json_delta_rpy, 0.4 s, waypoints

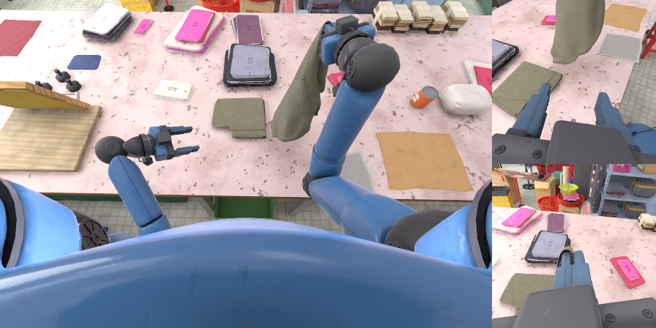R 587 -207 665, 95 2 -32, 11 -96 24, 3. L 436 181 407, 42 -78 -45, -91 -37 -21, 60. Base. Head 0 66. Camera 90 0 983, 41 0 -91, 0 -100 0

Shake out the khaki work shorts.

{"right": {"position": {"x": 2.1, "y": -16.0, "z": 5.0}, "rotation": {"roll": -0.4, "pitch": -1.3, "yaw": -12.1}, "grip": 0.02}, "left": {"position": {"x": -0.3, "y": 0.2, "z": 0.4}, "rotation": {"roll": 0.0, "pitch": 0.0, "yaw": 0.1}}, "base": {"forward": 0.2, "left": -0.2, "turn_left": -0.1}}
